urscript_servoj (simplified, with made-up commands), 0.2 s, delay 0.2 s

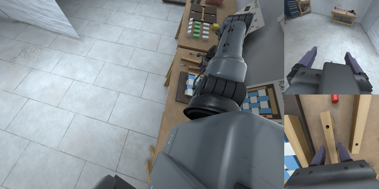R joints -12 94 -99 60 25 31 -93, -37 -805 38, 1 0 -100, 28 -96 0, 42. L joints 29 8 20 128 -12 -88 8, 566 425 493, 88 31 -35, 32 -95 -2, 94. Torso joints 443. Base. Head -62 69. Camera 186 -49 790, 17 -32 -93, -88 -47 0
right: servoj([-0.2162, 1.6360, -1.7252, 1.0558, 0.4434, 0.5408, -1.6238])
right: rq_move(141)
left: servoj([0.5005, 0.1338, 0.3419, 2.2340, -0.2105, -1.5353, 0.1324])
left: rq_move(0)
set_torso([0.443])
set_base([0.000, 0.000, 0.0000])
set_head([-1.0828, 1.2000])

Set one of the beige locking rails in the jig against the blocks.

right: servoj([-0.2150, 1.6215, -1.7217, 1.0440, 0.4359, 0.5355, -1.6245])
right: rq_move(255)
set_base([0.000, 0.000, -0.0004])
